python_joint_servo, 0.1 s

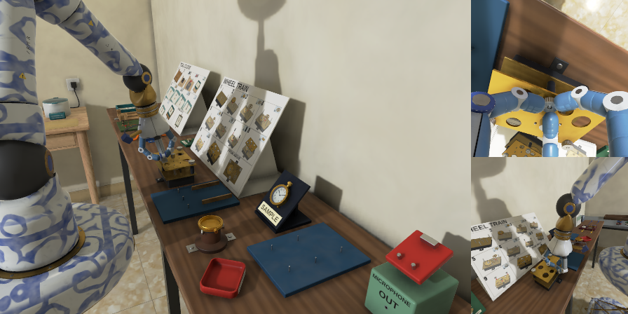R joints -83 22 -42 121 17 33 -56, 366 288 930, 19 5 -98, 5 100 6, 13, tips 0 -14 131, 13 7 132, -12 8 132. Torso joints 523. Base. Camera 189 -604 1303, 39 84 -38, 90 -43 -1
arm.servo_j([-1.443, 0.387, -0.731, 2.110, 0.293, 0.581, -0.976])
arm.gripper.move(0.013)
arm.move_thumb(0.000, -0.014, 0.131)
arm.move_index(0.013, 0.007, 0.132)
arm.move_middle(-0.012, 0.008, 0.132)
torso.move(0.523)
base.move(0.000, 0.000, 0.000)

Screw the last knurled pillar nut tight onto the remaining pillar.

arm.servo_j([-1.534, 0.428, -0.847, 2.107, 0.401, 0.604, -0.572])
arm.gripper.move(0.000)
arm.move_thumb(0.000, -0.010, 0.130)
arm.move_index(0.006, 0.004, 0.128)
arm.move_middle(-0.007, 0.003, 0.128)
torso.move(0.522)
